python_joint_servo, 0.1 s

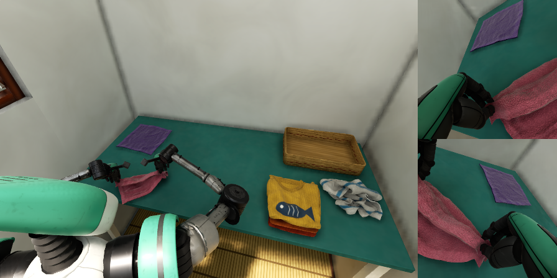R joints 68 48 -59 102 59 -64 28, 582 -131 871, -2 10 -100, 93 38 1, 0, tips 17 45 121, 23 60 126, 3 55 125, -12 50 121, -27 52 110. L joints 88 36 -84 107 41 -84 81, 558 75 873, 3 1 -100, -99 -15 -3, 0, tips 17 -45 122, 21 -60 126, 3 -56 125, -13 -50 122, -28 -52 110. Torso joints 201. Base. Camera -174 -298 1651, 78 -9 -62, -14 -99 -4
right.servo_j([1.192, 0.830, -1.024, 1.776, 1.024, -1.115, 0.491])
right.gripper.move(0.000)
right.move_thumb(0.017, 0.045, 0.121)
right.move_index(0.023, 0.060, 0.126)
right.move_middle(0.003, 0.055, 0.125)
right.move_ring(-0.012, 0.050, 0.121)
right.move_little(-0.027, 0.052, 0.110)
left.servo_j([1.530, 0.635, -1.474, 1.871, 0.724, -1.469, 1.407])
left.gripper.move(0.000)
left.move_thumb(0.017, -0.045, 0.122)
left.move_index(0.021, -0.060, 0.126)
left.move_middle(0.003, -0.056, 0.125)
left.move_ring(-0.013, -0.050, 0.122)
left.move_little(-0.028, -0.052, 0.110)
torso.move(0.201)
base.move(0.000, 0.000, 0.000)

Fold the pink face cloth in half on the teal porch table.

right.servo_j([1.182, 0.823, -1.029, 1.762, 1.016, -1.100, 0.485])
right.move_thumb(0.021, 0.077, 0.101)
right.move_index(0.019, 0.034, 0.114)
right.move_middle(0.005, 0.044, 0.119)
left.servo_j([1.536, 0.637, -1.500, 1.869, 0.719, -1.451, 1.423])
left.move_thumb(0.021, -0.078, 0.101)
left.move_index(0.020, -0.032, 0.113)
left.move_middle(0.005, -0.045, 0.120)
